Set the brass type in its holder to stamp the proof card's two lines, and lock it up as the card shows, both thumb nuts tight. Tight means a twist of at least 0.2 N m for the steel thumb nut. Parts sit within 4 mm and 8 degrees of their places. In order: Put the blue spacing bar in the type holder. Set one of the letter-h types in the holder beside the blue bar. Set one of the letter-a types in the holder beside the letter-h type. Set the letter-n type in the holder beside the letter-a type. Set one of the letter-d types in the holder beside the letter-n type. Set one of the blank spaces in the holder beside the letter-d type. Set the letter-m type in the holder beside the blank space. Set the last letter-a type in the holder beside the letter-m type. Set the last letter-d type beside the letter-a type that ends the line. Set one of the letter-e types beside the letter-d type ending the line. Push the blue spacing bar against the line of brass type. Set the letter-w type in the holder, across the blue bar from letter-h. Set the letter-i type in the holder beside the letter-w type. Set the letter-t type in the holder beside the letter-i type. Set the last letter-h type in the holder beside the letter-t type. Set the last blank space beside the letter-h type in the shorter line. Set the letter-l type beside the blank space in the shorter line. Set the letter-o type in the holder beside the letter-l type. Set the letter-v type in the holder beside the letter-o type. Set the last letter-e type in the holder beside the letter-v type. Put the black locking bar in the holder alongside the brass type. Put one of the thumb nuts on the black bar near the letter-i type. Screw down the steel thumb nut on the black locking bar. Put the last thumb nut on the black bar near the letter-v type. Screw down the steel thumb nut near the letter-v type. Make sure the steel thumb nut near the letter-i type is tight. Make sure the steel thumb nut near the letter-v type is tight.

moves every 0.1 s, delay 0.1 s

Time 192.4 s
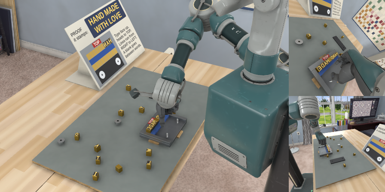C535 R515702500500600500506500600016t515525624i516569625m506543574r490540566l478539559e550616536

R491499477500467500500t499499500i499500500m500500501r500500501l501500501
R491499476500467500500m500500501r500500501e499500499
R491500476500468500500e503508506
R491500477500468500500i500501500e504508505
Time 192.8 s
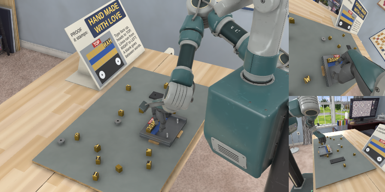C535 R512701492500600501465499594013t515527624i515567625m506544573r490540565l479539559e548612534

R491500477500467500500e507511507
R491501476500467500500e508509508
R491502476499467500500e508502506
R490503477499468500500
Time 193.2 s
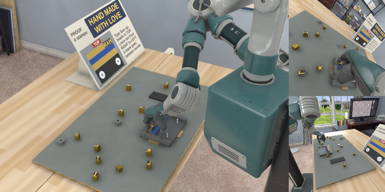C535 R508701482500600501423500564017t515525624i515569625m506544574r490540566l479539560e549616536

R491504479500469500500
R494507484500475500500
R496507490499482500500
R499505496499490500500
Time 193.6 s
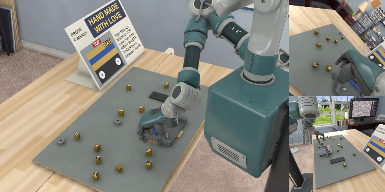C535 R504703474500600501404500529017t515525624i515569625m506544574r490540566l479539560e551615536

R500502498
hold
hold
hold
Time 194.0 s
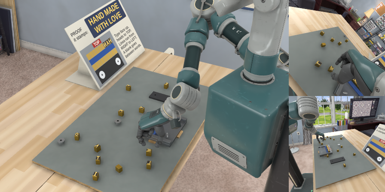C535 R504705473500600501401500517017t515525624i515569625m506544574r490540566l479539560e552615537

R497508499
R496516499500501500500
R497518499
R498515499
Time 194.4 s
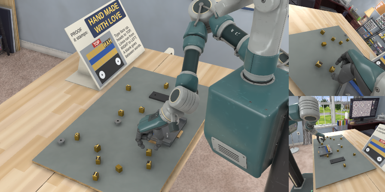C535 R503709473500600500402500518017t515525624i515569625m506544574r490540566l479539560e551618537

R500509499
hold
hold
Rt500502500i500498500
Rt500508500i500492500
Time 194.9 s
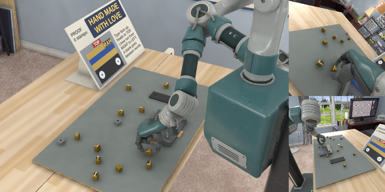C535 R503712473500600500402500518017t515525624i515569625m506544574r490540566l479539560e550622537

Rt500502500i500498500
Rt501506499i501494499m500500498r500500498l500500498
Rt500502500i500497500m500499500r500501500l500500499
Rr500500501
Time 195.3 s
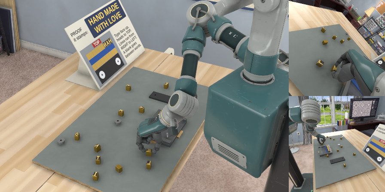C535 R503712473500600500402500518010t515529624i515564625m506544574r490540566l479539560e550622537

Rt500497501i500497501m500500501r500500501l500500501
Rt500501499i500498499
Rt501506499i501495498m500500497r500500497l500501498
Rl501500497
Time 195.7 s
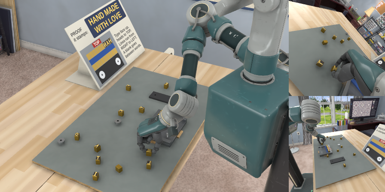C535 R503712473500600500402500518008t515529624i516561626m507543574r490540566l479539559e550622537

Rt501508499i501494499m500500497r500500497l501500497
Rt500506499m500500497r500500497l501500498
Ri501493498m500500497r500500497l500500498
Rm500500497r500500497l500500498
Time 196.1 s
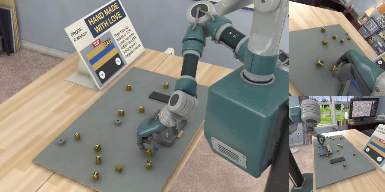C535 R503712473500600500402500518005t515532624i516561626m507544571r490540563l479539556e550622537

Rm500500497r500500497l500500498
R500497498
R500486498t501507498m500500497r500501498l500501498
R501473501
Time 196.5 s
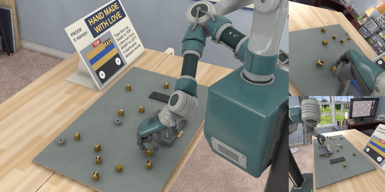C535 R503711473500600500402500518006t515531624i516560625m507544567r491540559l479540554e550622537

R508468516500504500500e526468508
R515472532500508500500m500501499r499501499l500501499e542471515
R522483544500510500500e553481519
R524493549500510500500e560494521
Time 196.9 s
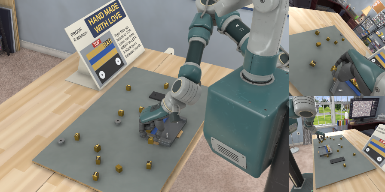C535 R505700480500600500403500523006t515531624i516560625m507544565r490541558l479541552e559611540

R524498552500510500500e569512522
R524500552501510500500e578529522
R525504551501510499500e577534515
R524508548501510499500e570531507
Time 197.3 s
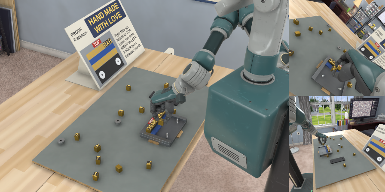C535 R515699501499600500407499537006t515531624i516560625m507545565r490541557l478541552e587615549

R517513535501508500500e548529501
R509516519501506500500e524523500
R503512506
hold
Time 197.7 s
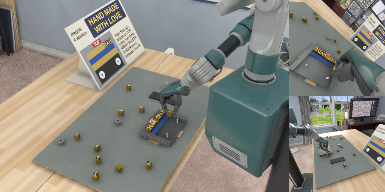C535 R523703516500600501412500547006t515531624i516560625m507545565r490541557l478541552e607626551

hold
R500499498500501500500
R500499499
hold
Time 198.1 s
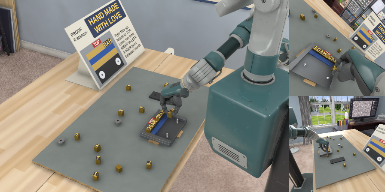C535 R523705517500600501412500548006t515531624i516560625m507545565r490541557l478541552e607627551

hold
hold
R501503501500500499500
R503507503499500498500
R503509503
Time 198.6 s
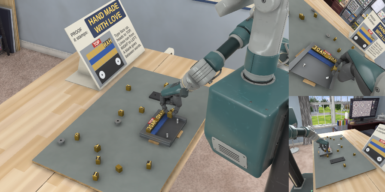C535 R523705518501600501413501549006t515531624i516560625m507545565r490541557l478541552e607627551

R501508501
R500505500
R500502500
hold
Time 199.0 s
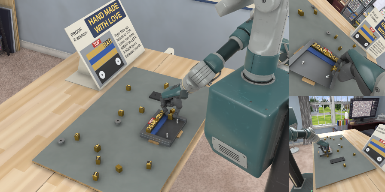C535 R524708519502600500413502549006t515531624i516560625m507545565r490541557l478541552e608629551

R500499500
hold
hold
Rt500505499i500496499r500501500
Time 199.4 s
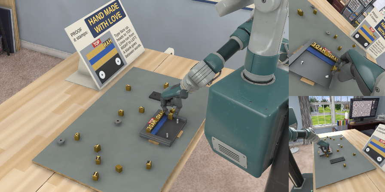C535 R524708519502600500413502549006t515531624i516560625m507545565r490541557l478541552e609629551

Rt500502500i500499500
Rt500499500i500501500r500499500
Rt500499500i500501500r500499500
Rt500498500i500502500
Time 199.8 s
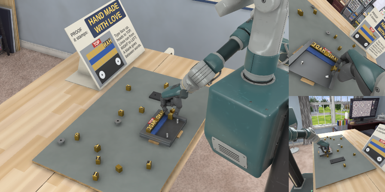C535 R524708519502600500413502549007t515531625i516561625m507545565r490542558l478541552e609629551

Rt500498500
hold
Ri500502500m500500502r500500502l500500502
hold
R500498498
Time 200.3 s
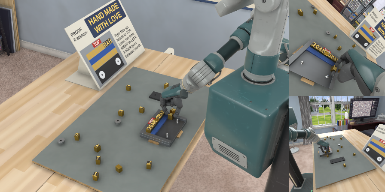C535 R524708519502600500413502549011t515528625i516563625m507545565r490541558l478541552e609629551

R501495498l500499500
R501490498
R500486498500501500500t500498500i499503500m500499503r500500502l500500501
R496486495500508500500t500497500i499504500m500499505r500500503l500500503
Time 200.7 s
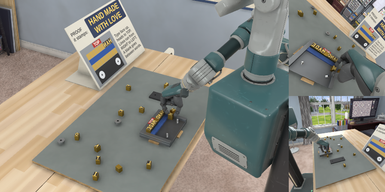C535 R524706519502600500413502549011t515528624i516564625m507545566r490541559l478540553e609628551

R492488491500517500500r500500504
R487492484500527500500i500502500m499499504l500500503e449500503
R483494480501534500500m499500502r500500502e432502501
R481497478501537500500m499500502r500500502e425506495
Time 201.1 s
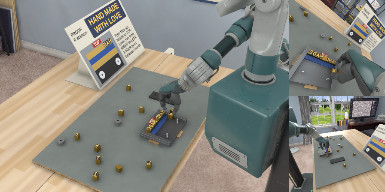C535 R521702516501600499425502566015t515525624i515568625m507543571r490541563l478540556e599626552

R481498477501537500500m500501502l501500501e427512488
R482499477501537500500e430505482
R482499477501537500500m500500501r500499501e433491476
R481500477501537500500l500499501e438480471
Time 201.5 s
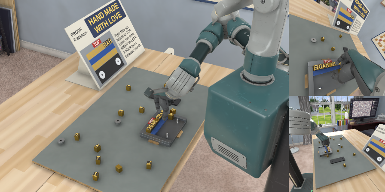C535 R514701507501600499468502595016t515525624i515569625m506544574r490541565l478540558e569629547

R481500477501537500500e445478467
R481499478501537500500e455486469
R482499478500537500500e462491469
R482500478500537500500l501500501e468496472
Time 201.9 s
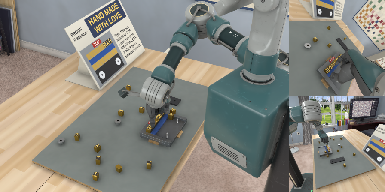C535 R506701499500600500520500598016t515525624i515569625m506543574r490540566l478540559e546622534

R481500478500537501500e472498473
R481500478500537501500e477508478
R481500478500536500500e483525485
R482500478500536500500e487545491
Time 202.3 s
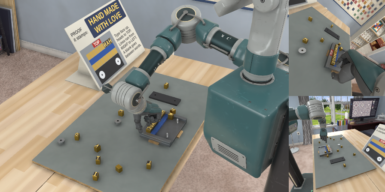C535 R499701491499600500562501579016t515525624i515569625m506543574r490540566l479539560e534622524

R482501478500536500500e492550492
R483501479500537501500e492537489
R483501478500537501500
R482500478501537501500
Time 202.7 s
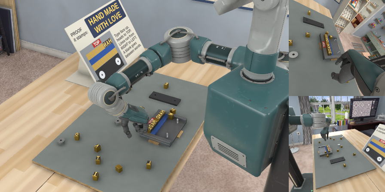C535 R491701481500600500595501532016t515525624i515569625m506543574r490540566l479540560e529638519

R481500478501536500500
R482500478500536500500
R482500478500536501500
R483500479500537502500
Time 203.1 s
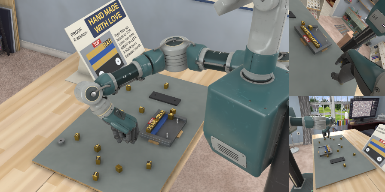C535 R483701472500600501598500480016t515525624i515569625m506543574r490540566l479540560e526643514

R483500478500537501500
R482500479500537501500
R482500478500537501500
R482500478500537501500
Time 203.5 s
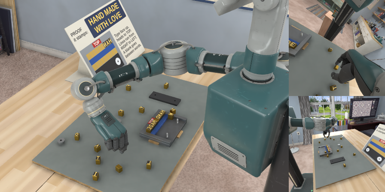C535 R475701464500600501575500434016t515525624i515569625m506543574r490540566l479540560e526646513

R483500478500536501500
R482501479500536502500
R482502479500537502500
R483503479500537502500
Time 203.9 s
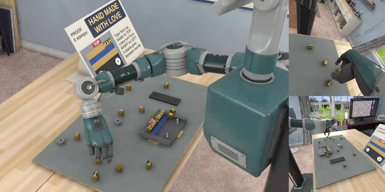C535 R468701455501600501532501405016t515525624i515569625m506543574r490540566l479540560e527647514

R484505480500536502500
R488507485500529502500
R494508491500520501500e504505505
R498506496500510501500e504506504
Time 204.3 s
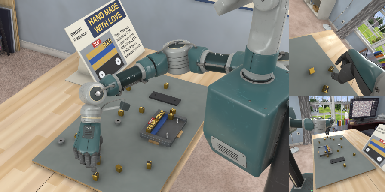C535 R461703448501600501484501401016t515525624i515569625m506543574r490540566l479540560e529647517

R500502499500504501500e502505502
hold
R502500499
hold
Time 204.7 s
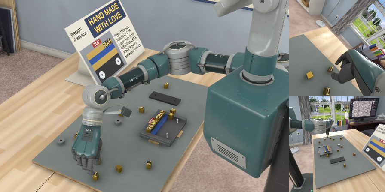C535 R460704447500600500474500403016t515525624i515569625m506543574r490540566l479540560e529648518

R501501499
R501507498
R502514497500501500500
R502517498
